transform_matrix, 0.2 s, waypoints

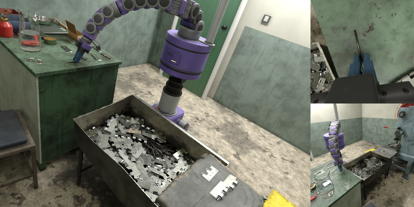R 695 -316 797, 41 -5 -91, -14 -99 -1, 10. Base. Camera 1364 806 1344, -71 -49 -50, -66 71 24
matrix: 0.900 -0.143 0.412 0.695 -0.133 -0.990 -0.053 -0.316 0.416 -0.007 -0.909 0.797; gripper: 0.010
base: 0.000 0.000 0.000

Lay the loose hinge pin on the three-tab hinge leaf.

matrix: 0.899 -0.141 0.414 0.696 -0.132 -0.990 -0.051 -0.314 0.417 -0.009 -0.909 0.796; gripper: 0.000
